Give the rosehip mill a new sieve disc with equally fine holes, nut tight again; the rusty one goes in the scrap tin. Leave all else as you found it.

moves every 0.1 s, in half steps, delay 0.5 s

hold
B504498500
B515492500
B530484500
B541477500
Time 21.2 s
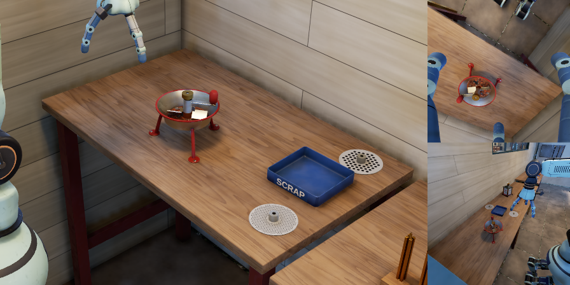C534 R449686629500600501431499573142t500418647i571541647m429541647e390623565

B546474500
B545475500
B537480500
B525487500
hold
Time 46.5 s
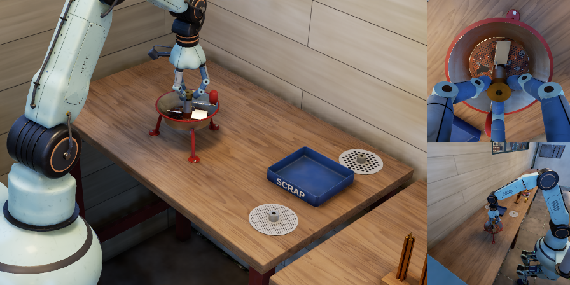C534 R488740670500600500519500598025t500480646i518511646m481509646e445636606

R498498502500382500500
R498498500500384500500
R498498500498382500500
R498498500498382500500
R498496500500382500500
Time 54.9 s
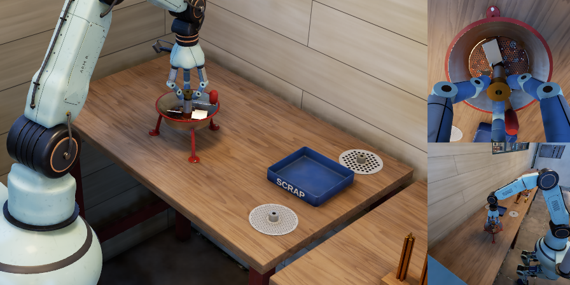C534 R488740670500600500568500573025t500479646i518510647m482510647e445636607

R500498500500382500500
R500496500500384502500
R500496500498382502500
R500496500498382500500
R498496500500384500500
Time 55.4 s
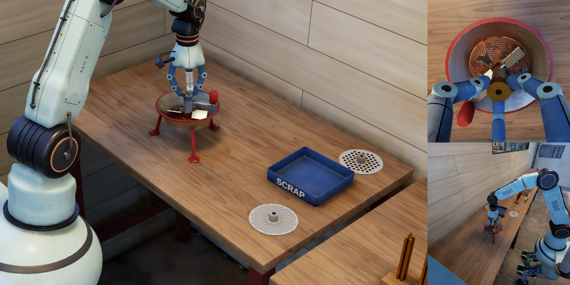C534 R488740670501600500464500593025t500479646i518510647m482510647e445636606

R498496500500380500500
R500496500500382500500
R500496500500382500500
R500496500500410500500
R500496500500456500500
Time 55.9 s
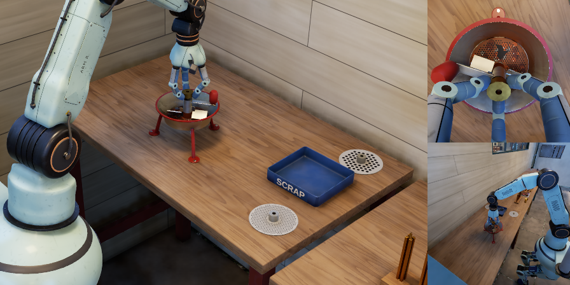C534 R488740670500600500400500500025t500479646i518510647m482510647e445636607

hold
hold
R500498500500502500500t500512495i484491493m516492492
R500498500500508500500t500504499i494497498m506497498
R500498500500522500500t500499500i501500500m499500500
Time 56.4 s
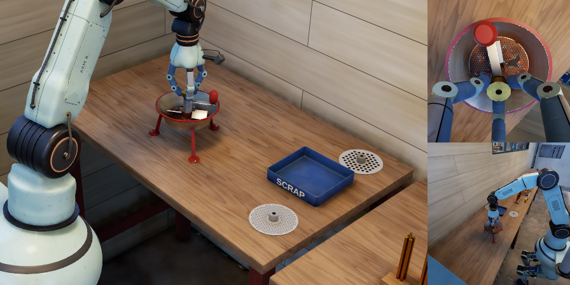C534 R488740670500600500427500431025t500479646i518510647m482510647e445636606

R500500500500542500500t500497500i502502500m497501500
R500500500500572500500t500495499i504503499m495502499
R498500500500596500500t500493500i505504499m494503499
R498500500500604498500t500495500
R500500500500608498500t500498500i502502500m498502500
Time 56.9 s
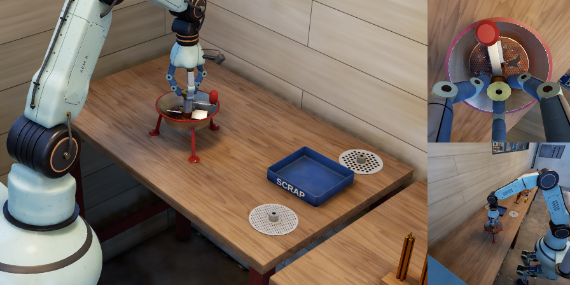C534 R488739670500600500422500437027t500478647i519510647m482511647e445636606

R500500500500610500500
R500500500502610500500
R500500500502608500500
R500500500500606500500
R500500500500608500500
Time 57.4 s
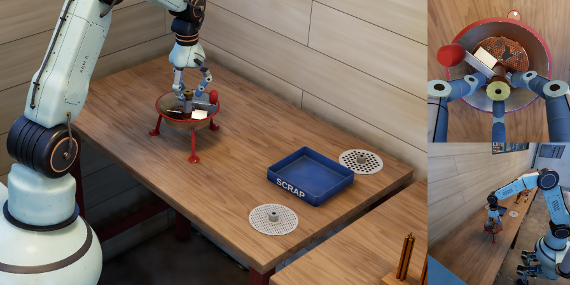C534 R488739670501600500402501517041t500471646i525514646m475514646e445636606

R500500500500608500500
R500500500500610500500
R500500500500608498500
R500500500500610498500
R500500500502608500500
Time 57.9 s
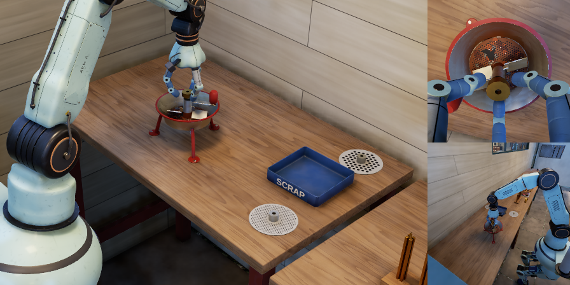C534 R488739670500600500474500596040t500472646i525514647m476515646e445636606

R500500500502608500500
R500500500500608498500
R500500500500608498500
R500500500502608500500
R500500500502610500500
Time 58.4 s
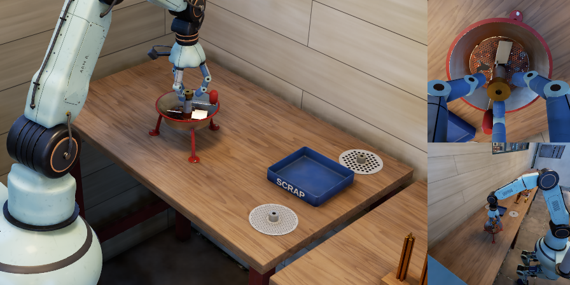C534 R488739670500600500561500579040t500472646i525514647m476515646e445636606

R500500500500610500500
R500500500500608498500
R500500500500608498500
R500500500502608500500
R500500500502600500500
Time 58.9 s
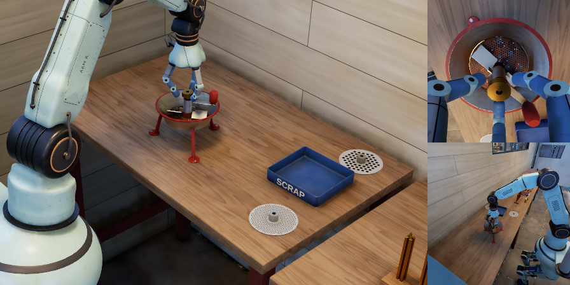C534 R488739670500600500599500489040t500472646i525514647m476515646e445636606

R500500500500560500500
R500500500500522500500
hold
hold
Rt500504500i496497500m503498500
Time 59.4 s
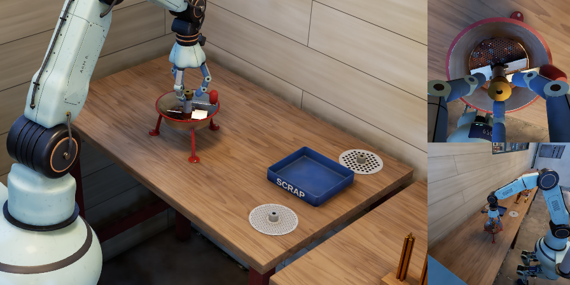C534 R488739670500600500539500408040t500472646i525514647m476515646e445636606

hold
Ri496497500m503498500
Rt500504500i496498500m503498500
Ri496498500m503498500
Rt500504501i499500500m503498501
Rt500499500m504498500
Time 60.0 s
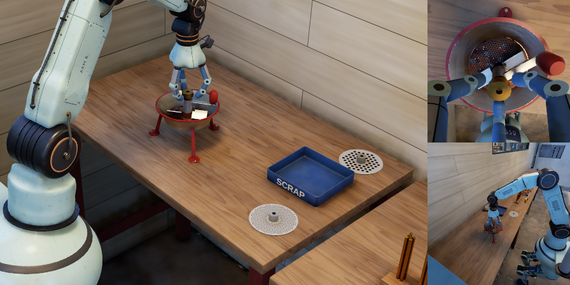C534 R488739670500600500535500406037t500474646i523513647m477514646e445636606

Rt500502499i495497498m503498499
Rt500508496i487492494m510494494
Rt500509496i486492494m510494494
R500500500500494500500t500510496i485492493m512493494
R500500500498468500500t500510496i485491493m513493494
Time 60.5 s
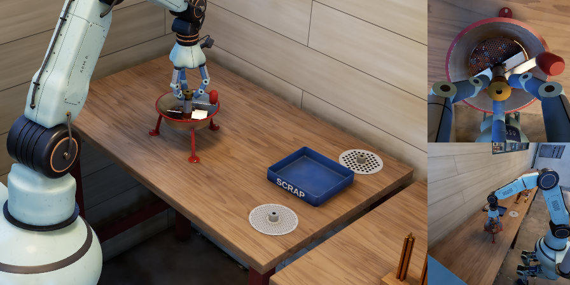C534 R488739670500600500536500407029t500477646i520511647m481511647e445636606

R500500502498438500500i486491493
R500500502500412500500
R498498500500394500500
R500498500500386502500t500511496i486490493m515493493
R500500500500384502500t500512495i483489491m517492492
R500498500500384500500t500514494i482488489m519491490
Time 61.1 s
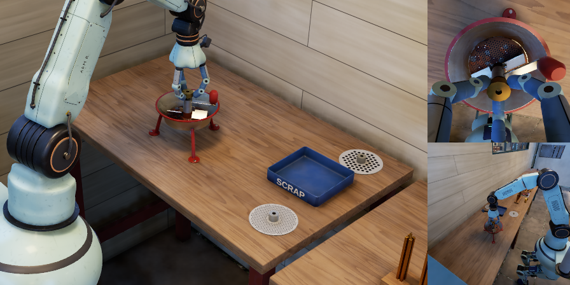C534 R488740670500600499557499418026t500479646i518511646m481510646e445636607

R500498500498384500500t500515493i481487489m519490489
R500498502498384500500
R500498502500384502500
R500498500500384502500
R500498500500382500500
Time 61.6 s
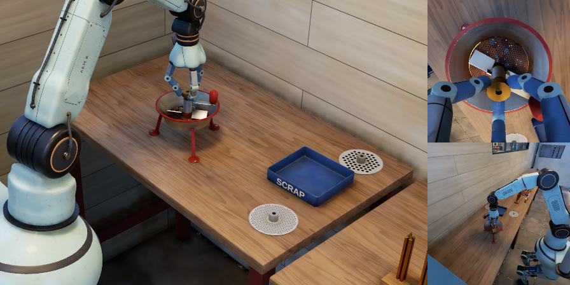C534 R488739670500600500600500509026t500479646i518511646m482511646e445636606

R500498500498384500500
R500498500498382500500
R500498500500382500500
R500498500500382500500
R500498500498384500500
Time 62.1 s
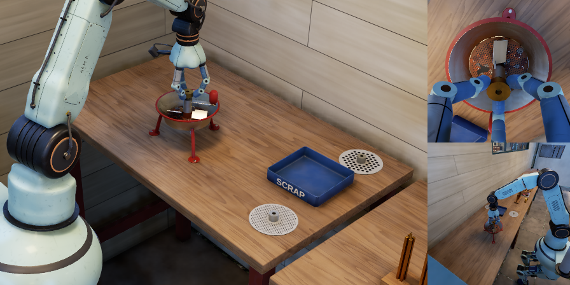C534 R488739670500600500538500592025t500479646i518510646m482510646e445636606

R500498502498384500500
R500498500500384502500
R500498500500384502500
R500498500500384500500
R500496500500382500500
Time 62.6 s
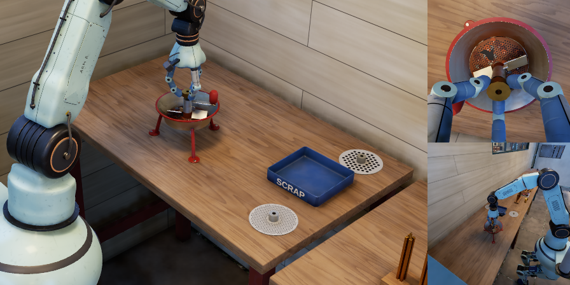C534 R488739670501600500427501568025t500479646i518510646m482510646e445636606

R500496500500382500500
R500496500500392500500
R500498500500432500500i480490489m517490491
R500498500500474500500
Rt500513494i482492491m514491493
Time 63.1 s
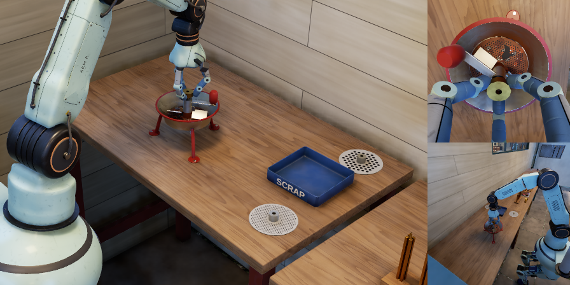C534 R488739670500600500403500477025t500479646i519509646m483511645e445636606

Rt500510496i485493493m511493495
R498496500
R498478500i486492493
R495462505500498500500
R476466528500496500500
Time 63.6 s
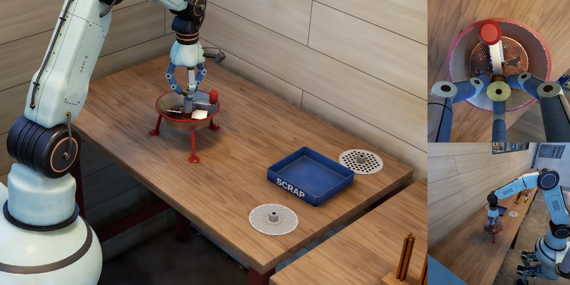C534 R488738670500600500428500431025t500479646i519510646m483511645e445636606

R456484552500494500500t500512495i484491492m514492493
R443512568498494500500t500514493i482490490m516491491
R438534575500494500500t500515493i480489489m518489490
R435544576500492500500
R436544574500492500500
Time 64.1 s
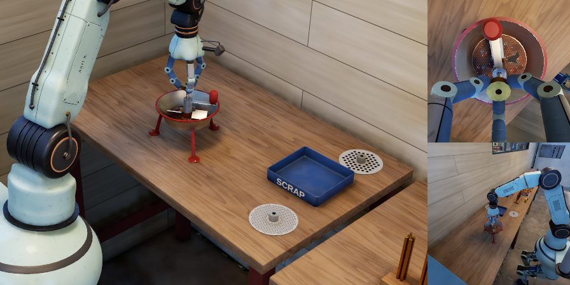C534 R485732673500600500429501430026t500479646i519510646m482511646e443635605

R436544573502494500500
R438550571502494500500
R451562557502494500500
R462578543502492502500
R481586525502492502500
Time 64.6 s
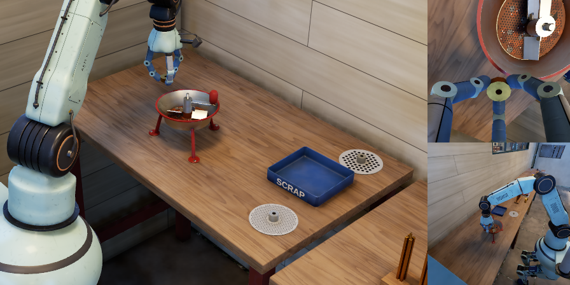C534 R469740692501600499434500425025t500479646i518510646m482511646e441642619

R492588509502494500500
R500578500502496500500
R500560498
R500544498500498500500
R500526500t500513494i483491491m514491493
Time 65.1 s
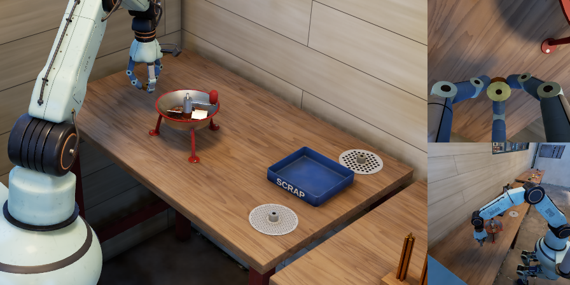C534 R456761706500600499439500421025t500479646i518510646m482511646e439653633

R500512500t500510496i486493493m511493495
hold
Rt500511495i485492492m513492494
Rt500513494i483490491m515491492
Rt500510495i486492493m512492494
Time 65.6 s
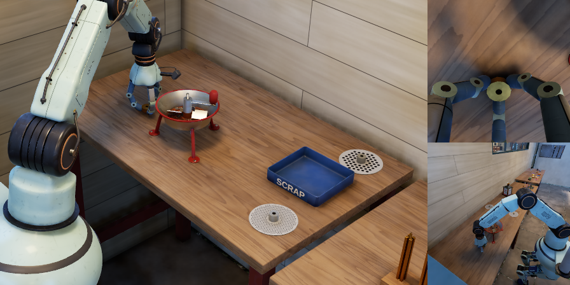C534 R456774706500600500441500419025t500479646i519510646m482511646e441660638

Rt500503498i495497498m504497498
Rt500499500i501501500m499501500
Rt500497500i503502500m497502500
Rt500497500i503502500m497502500
hold
Ri502501500
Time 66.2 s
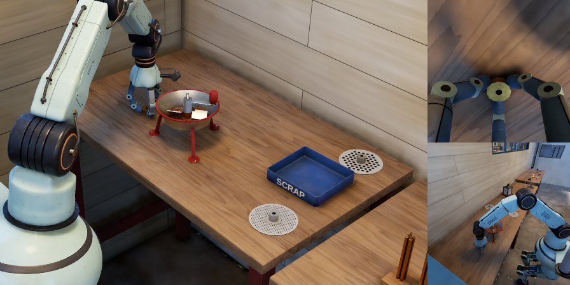C534 R456774706500600500441500419026t500479646i518510646m481510646e441660638

hold
Ri502501500
Ri501501500
R500496500
R500476500
R500454500500506500500t500499500i501500500
R503432496500530500500m499501500
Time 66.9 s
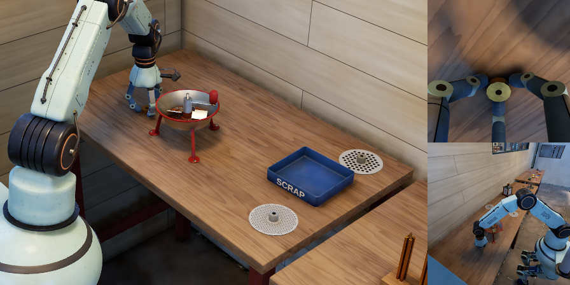C534 R456775706500600500441500419034t500475646i522513646m478512646e441660638

R508418491500554498500t500499501
R521414478500572498500t500499501m499501501
R532420462500582500500
R546428446500586500500i500501500
R557440434500586500500
R561442431500588500500
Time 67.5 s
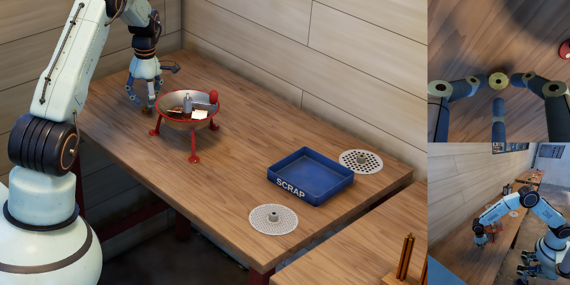C534 R457763706500600500429500430036t500474646i523513646m478513646e440653633

R559444431500586500500
R559444431500588500500
R559448431498586500500
R559458433498586500500
R554474438500584500500
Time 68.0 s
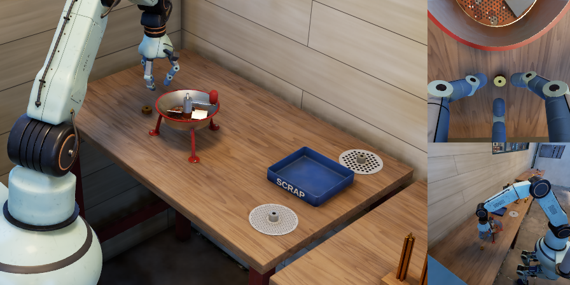C534 R468743692501600501400501500038t500473647i523514646m477514647e441641617

R532506462500572500500
R511534488498558500500
R500532500498534500500
hold
R500500500500502500500
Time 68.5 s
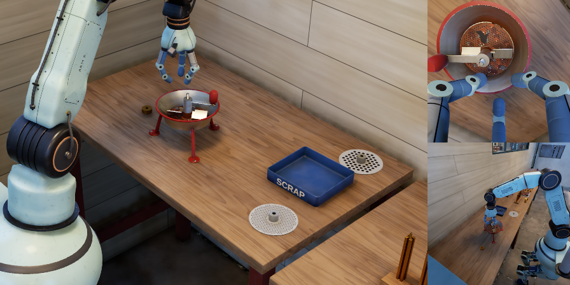C534 R485730673500600500433500574038t500473647i523514646m477514647e442634604

R500500500500500500500
R500502502
R500512500
R500526500
R500538500500502500500
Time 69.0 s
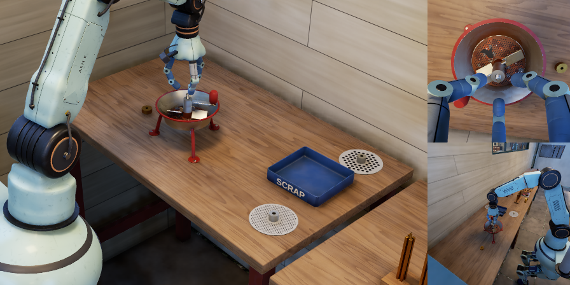C534 R487734670500600500463500593038t500473647i523514646m477514647e444635605

R500542500
R500536500
R500528500
R500514500
hold
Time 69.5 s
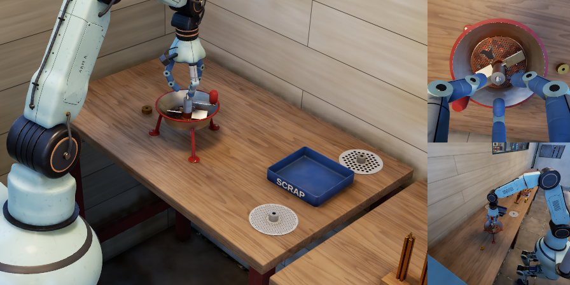C534 R488738670500600500463500593038t500473647i523514646m477514647e445636607

hold
Rt500505500i496498500m505497500
hold
Rt500505500i496498500m505497500
Rt500505500i496497500m505497500
